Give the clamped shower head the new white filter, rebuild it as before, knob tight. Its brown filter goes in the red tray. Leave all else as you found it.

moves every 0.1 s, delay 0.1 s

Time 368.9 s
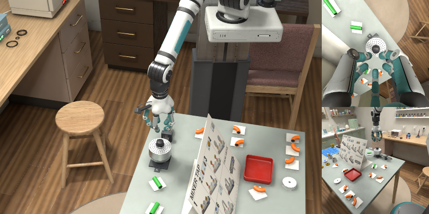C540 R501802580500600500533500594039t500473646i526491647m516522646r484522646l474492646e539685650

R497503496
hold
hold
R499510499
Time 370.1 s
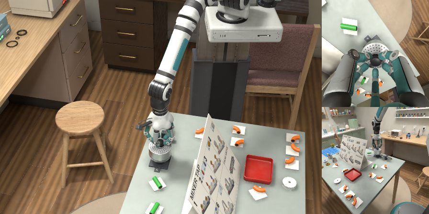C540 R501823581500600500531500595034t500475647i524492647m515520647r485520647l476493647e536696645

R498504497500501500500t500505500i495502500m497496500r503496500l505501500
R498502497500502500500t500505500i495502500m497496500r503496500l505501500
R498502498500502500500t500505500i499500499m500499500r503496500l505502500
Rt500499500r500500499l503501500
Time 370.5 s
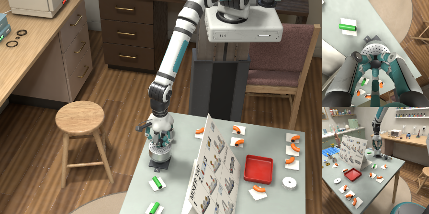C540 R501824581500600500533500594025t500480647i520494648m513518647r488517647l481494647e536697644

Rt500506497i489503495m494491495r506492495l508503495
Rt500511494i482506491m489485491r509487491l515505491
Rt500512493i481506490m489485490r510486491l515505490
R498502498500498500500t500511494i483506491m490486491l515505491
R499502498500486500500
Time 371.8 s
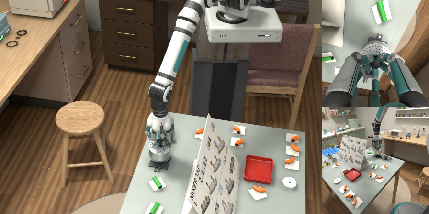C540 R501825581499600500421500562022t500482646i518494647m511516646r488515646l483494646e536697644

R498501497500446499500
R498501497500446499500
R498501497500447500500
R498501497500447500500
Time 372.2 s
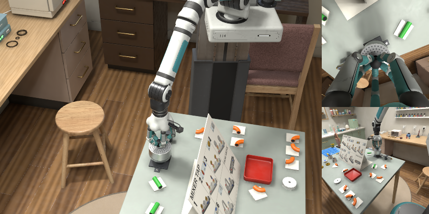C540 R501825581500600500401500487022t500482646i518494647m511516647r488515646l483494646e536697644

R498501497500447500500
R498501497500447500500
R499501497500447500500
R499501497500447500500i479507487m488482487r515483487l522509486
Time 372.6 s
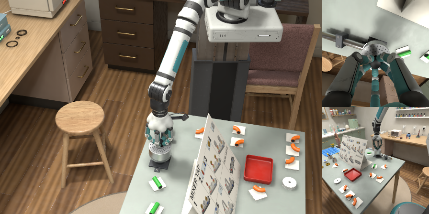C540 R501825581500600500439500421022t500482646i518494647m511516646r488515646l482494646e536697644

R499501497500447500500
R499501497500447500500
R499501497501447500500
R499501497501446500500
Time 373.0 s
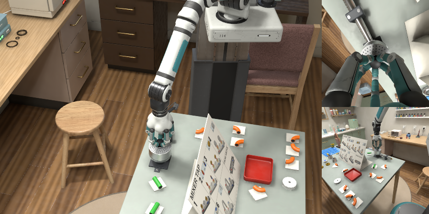C540 R501824581500600500503500400022t500482646i518494647m511516646r488515646l482494647e536697644

R499501497500446500500
R499501497500447500500
R499501497500447500500
R499501497500447500500
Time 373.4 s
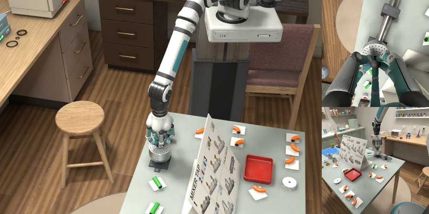C540 R501824581500600500580500440022t500482646i518494647m511515646r489515646l482494646e536697644

R499501497500447500500
R499501497501447500500t500515491i479509487m486483487
R499501497501447500500
R499501497500447500500
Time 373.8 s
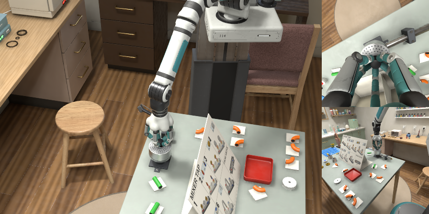C540 R501824581500600500599500514022t500482646i518494647m511516646r489515646l483494646e536697644

R500501498500453500500
R499501498500461500500t500513492i480507488m487483488r513484488l520507487
R499501498500475500500t500506497i491503495m494492495r506493495l509503495
Rt500499500i500500501m500499500r500500501l500500501
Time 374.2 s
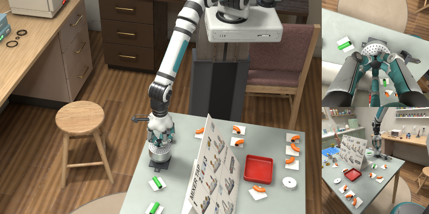C540 R501824581499600500571501570022t500482646i518494647m511516647r489516646l483494646e536697644

Ri501500500m500501500r500501500l499500500
R499502498501502499500r500501500
R499502498501511499500t500500499i500500499m500500499r500501499l500500499
R499502498500523500500t500499499i501500499m501501499r499501499l499500499
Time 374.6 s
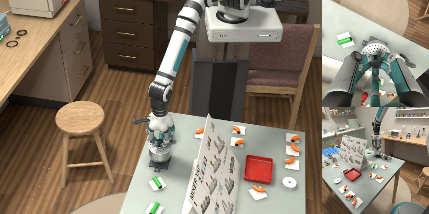C540 R501824581500600500570500571026t500479646i520493648m513517647r488517647l481493647e536697644

R499502498500535500500t500496499i504499499m502503499r497503499l496499499
R498502498500545500500t500496500m502504500r498502500
R498503498500550500500m501502500l497499500
R498502498500551500500l498499500
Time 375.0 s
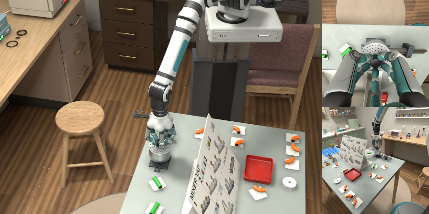C540 R501824581500600500597500523033t500476646i523492647m515520646r486519646l478493646e536697644

R498502498500551500500r499501500
R498502498500552500500
R498502498500552500500
R498502497500551499500t500500501r500500501l499500501
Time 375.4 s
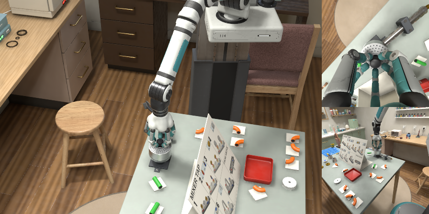C540 R501824581499600500586500449034t500475646i524492647m515520646r485520646l477492646e536697644

R499502497500551499500
R498503498500551500500
R498502498500551500500
R498502498500552500500
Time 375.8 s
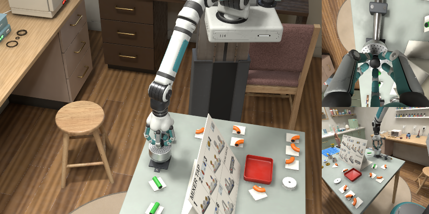C540 R501824581499600500528500404034t500475647i524492647m515520646r485520647l476492647e536697644

R498502498500552500500
R499502498500551499500
R499502498500551499500
R498502498500551500500
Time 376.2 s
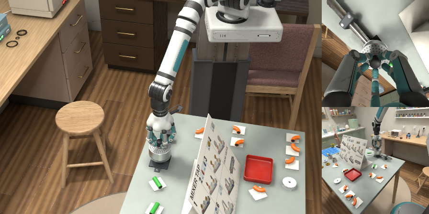C540 R501824581500600500453500411034t500475647i524492647m515520646r485520647l476492647e536697645

R498502497500551500500
R498502497500552500500
R498503498500552500500
R498503498500551499500
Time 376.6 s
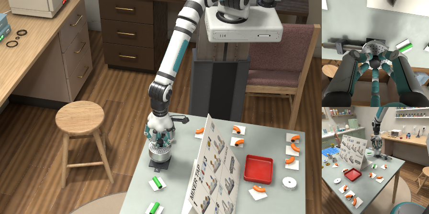C540 R501824581499600500405499468034t500475647i524492647m515520646r485520647l476492647e536697644

R499502498500551499500
R498502498500551500500t500501500i499500500r501499500l501500500
R498502498500545500500t500505500i496501500m498497500r503496500l505502500
R498502498500537500500t500506500i495502500m497496500r504495500
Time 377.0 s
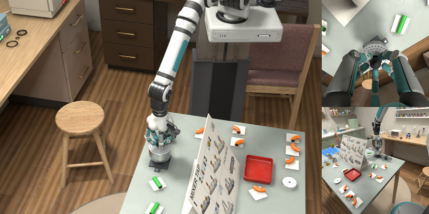C540 R501824581500600500406500534034t500475647i524492647m515520646r485520647l476492647e536697644

R498502498500524500500t500506500i495502500r504495500l506502500
R499502497500511500500t500506500i495502500m497496500r504495500l506502500
Rt500500499i495502500m497496500r500499499l506502499
Rt500505497i494502497m496495497r504492495l507502496
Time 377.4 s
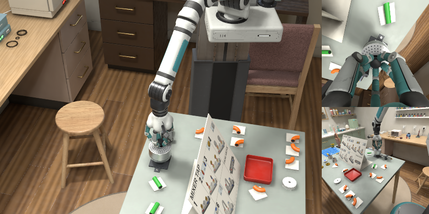C540 R501824581500600500425500566025t500481648i520494647m513517647r489517649l481494648e536697644

Rt500511493i486504491m491488491r510484489l515504490
Rt500517491i479507486m487482486r514478485l522507486
Rl522507486
R498501498500491500500t500509496i489504494m493490494r508486493l513505493
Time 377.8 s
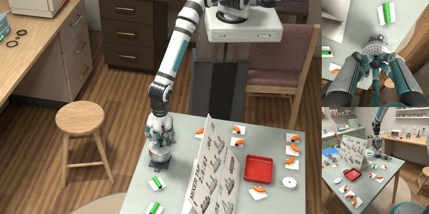C540 R501824581500600500425500566022t500482646i518494646m511516646r489516647l482494647e536697644

R498501498500478500500i490503495m494491495r507487494l511504494
R498501498501465500500t500508496i491502495m494492495r507488493
R499501498501455500500t500508496m495492495r507489493l510504494
R499501498500449500500m494491495r507488493l511505494
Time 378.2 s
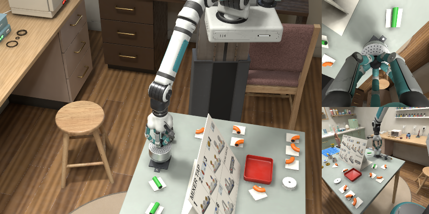C540 R501824581500600500406500533023t500481647i518494646m511516646r489516648l482494647e536697644

R498501498500448500500t500509496i489503494m493490494r508487492l512505493
R498501497500448500500i488503494r509486492l513505493
R498501497501448500500
R498501497501448500500i489503494r508486492
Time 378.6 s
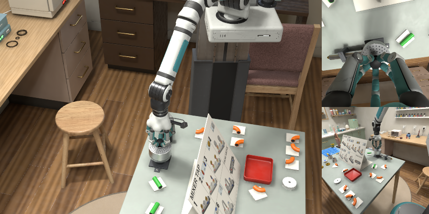C540 R501824581500600500409500458023t500481647i518494646m511516646r489516647l481494647e536697644

R498501497500448500500r508487492
R499501497500449500500
R499501497500449500500
R498501497500448500500
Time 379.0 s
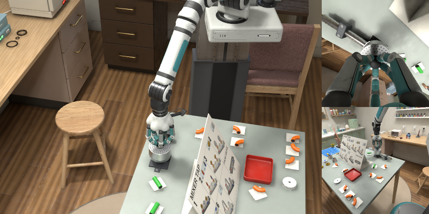C540 R501824581499600500463500407023t500481647i518494646m511516646r489516647l481494647e536697644

R498501497500448500500
R499501497500448500500
R499501497501448500500
R499501497501448500500
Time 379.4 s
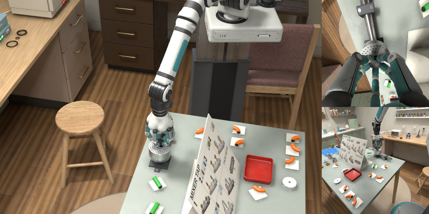C540 R501824581500600500538500408023t500481647i518494646m511516646r489516647l481494647e536697644

R499501497500448500500
R499501497500448500500
R499501497500448500500
R499501497500448499500
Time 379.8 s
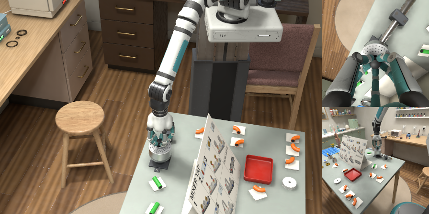C540 R501824581499600500592501461023t500481647i518494646m511516646r489516647l481494647e536697644

R499501497500449499500
R499501497500449500500
R499501497500448500500
R499501497500454500500i490503495l512506493
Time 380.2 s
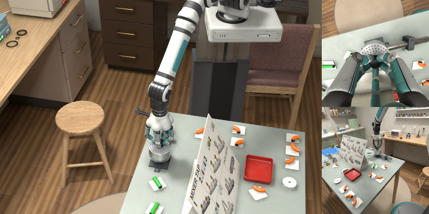C540 R501824581500600500594500535023t500481647i518494646m511516646r489516647l482494647e536697644

R499501497500463500500m494492495r507489493l511506493
R499501497500477500500t500504498i496501498m497496498r503495497l505503497
Rt500499500i500500499m499500500r499500500l500499500
Ri501500500m500501500l499499500
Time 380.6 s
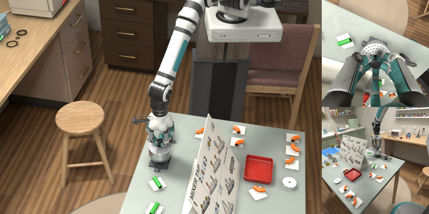C540 R501824581499600500569500572023t500481647i519494646m512516646r490516647l481494647e536697644

R499501498500502500500t500499500r499500500
R499502498500511500500t500499500m500500499r499500500l499500500
R499502498500523499500t500498499i501499499m501501499r499501499l498499500
R499502498500536499500t500495499i505498499m503504499r497504499l495499500
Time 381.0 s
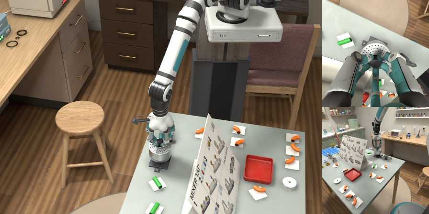C540 R501824581499600500576501565027t500479648i521493647m513517647r488518647l480493647e536697645

R498502498500545500500i506499500m503505500l496499500
R498502498501550500500t500497500m502503501r498503500
R498502498501551500500i501500501m500501501r499501500
R498503498500551500500t500501500i499501500m499499500
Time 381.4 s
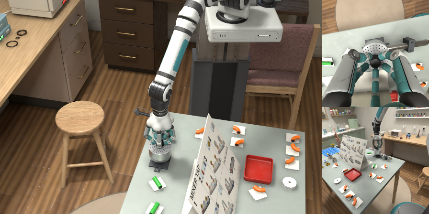C540 R501824581500600500600500504036t500474647i526492646m516521646r486521647l476492647e536697644

R499503498500551500500i498501500m499499500
R498502498500552500500
R498502497500552500500
R498502497500551500500
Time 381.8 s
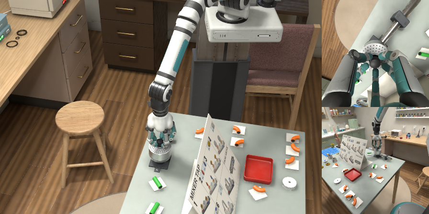C540 R501824581499600500575500434035t500475647i524492647m515521647r486521646l476492647e536697644

R499502498500551500500
R498502498500551500500
R498502498500552500500
R498502498500552499500
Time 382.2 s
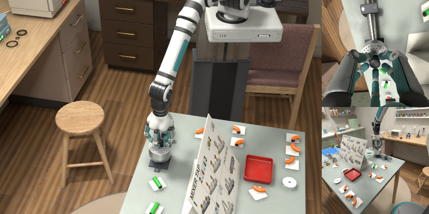C540 R501824581499600500509500400034t500475647i524492647m515521647r486521646l476492647e536697644

R499502498500551499500
R498502498500551500500
R498502498500551500500
R498502497500551500500
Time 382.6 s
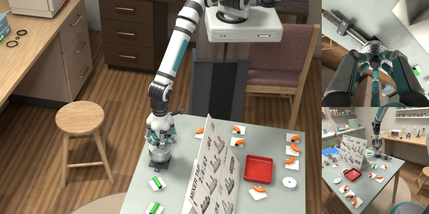C540 R501824581500600500438500422034t500475647i524492647m515521647r486521646l476492647e536697645

R498502498500552500500
R499502498500552500500
R498502498500551500500
R498502497500551500500
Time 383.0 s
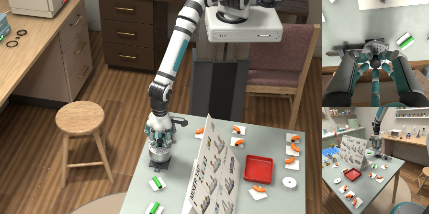C540 R501824581500600500401500487034t500475647i524492647m515521647r486521646l476492647e536697645

R498503498500551500500t500501500m500499500r500499500l501500500
R499503498500545500500t500504500i496501500m498497500r502496500l505502500
R499502498500537500500t500505500i495501500m497496500
R498502497500524500500t500505500m497496500r503496500l506502500
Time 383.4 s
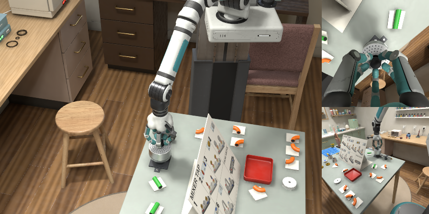C540 R501824581500600500416500554031t500477647i523493647m514519647r486519647l478493647e536697644

R498502498500511500500t500505500i495502500m497496500r503496500l506502500
Rt500505500i495502500m499500500r500499500l501500500
Rt500502499i498501499m498498499r501498499l503501498
Rt500504497i494502496m495494496r504494496l508502495
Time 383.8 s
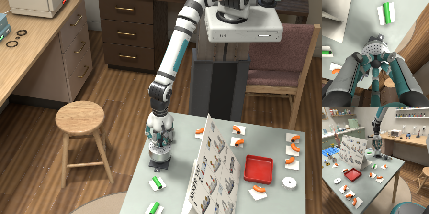C540 R501824581500600500425500566025t500481648i519494648m513517648r488517647l481494648e536697645

Rt500507495i490503493m492489493r507490493l513504493
Rt500509495i488504493m491488493r508488493l514504493
R498502498500491500500m491489493r507490494
R498501498500478500500m492490494l513505494
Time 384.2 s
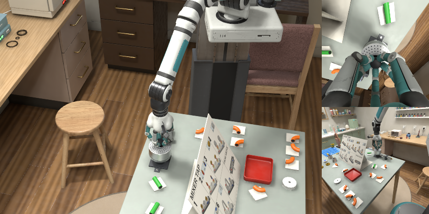C540 R501824581500600500422500562023t500481646i519494646m512516646r488516646l482494647e536697645

R498501498500465500500
R498502498501455500500
R498502498501450500500
R498502497500448500500
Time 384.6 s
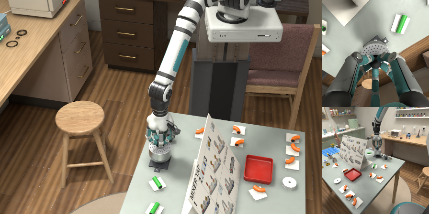C540 R501824581499600500400499506023t500481646i519494646m512516646r488516646l482494647e536697644

R498501497500448500500
R498501497500448500500
R498502497501448500500i488502495l513505493
R498502497501448500500
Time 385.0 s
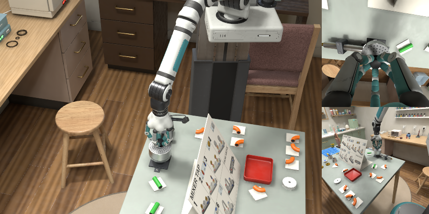C540 R501824581500600500424500434023t500481646i518494646m512516646r488516646l482494647e536697645

R498502497500448500500
R498502497500448500500
R498502497500448500500
R499502497500448500500
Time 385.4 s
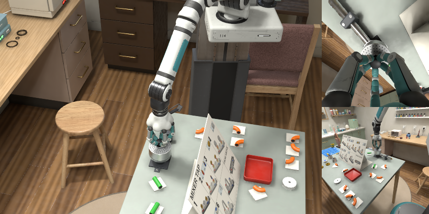C540 R501824581500600500492500400023t500481646i518494646m512516646r488516646l482494647e536697645

R499502497500448500500
R499502497501448500500
R499502497501449500500
R499502497500449500500
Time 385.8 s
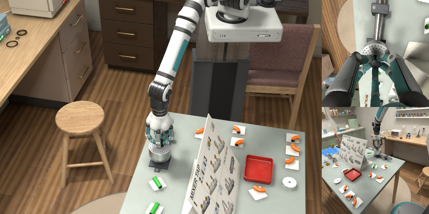C540 R501824581500600500556500417023t500481646i518493646m512516646r488516646l482494647e536697645

R499502497500448500500
R499502497500448500500i488503494m493490494r507492495l513506492
R499502497500448500500
R499502498500448500500
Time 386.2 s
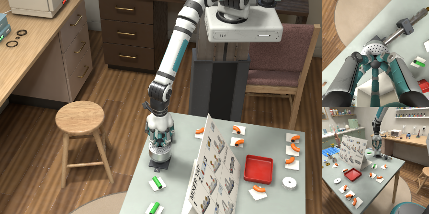C540 R501824581499600500599501488023t500481646i518493647m512516646r489516646l482494647e536697645

R499502498501448500500
R499502498501449500500
R499502498500454499500
R499502498500463499500t500508496i489503494m494491495r506492496l512504494
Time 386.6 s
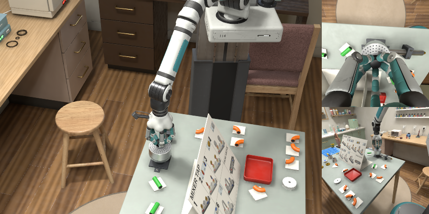C540 R501824581500600500582500558023t500481646i518493647m512516646r489516646l482495647e536697645

R499502498500477500500t500504498i495501497m497496497r503496498l505502497
Rt500499500i500500501m500501500r500500499l500501500
R499503498500500500500i501500500r500501500l499500500
Rt500499500m500501500r499501500
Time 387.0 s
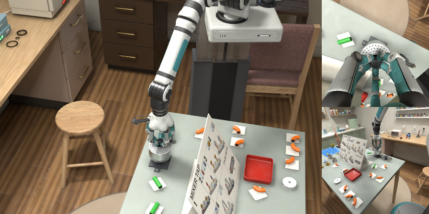C540 R501824581499600500569501573026t500479647i520493647m513517647r488517646l481494647e536697645

R499503498500511500500i500500499m500501500l499500500
R499502498500523500500t500498500i501499500m501502500r499502500l498500500
R498502498500535499500t500496500i504499500m502503500r498503500l496499500
R498502498500545499500r498502500
